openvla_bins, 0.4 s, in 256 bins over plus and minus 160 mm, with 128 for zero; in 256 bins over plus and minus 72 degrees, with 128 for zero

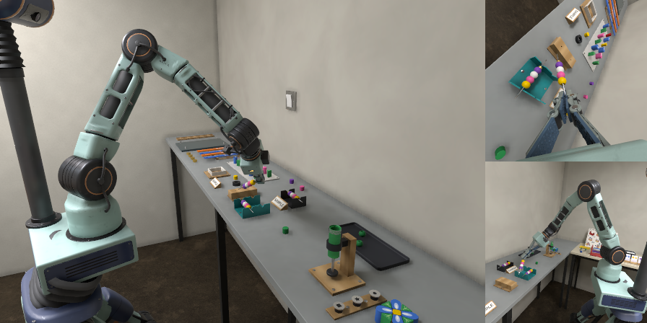R 62 60 1122, 21 48 85, 7 -87 48, 1. Base. Camera 516, -3 -96 -30

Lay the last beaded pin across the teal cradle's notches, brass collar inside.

135 164 103 136 142 169 0 128 128 128
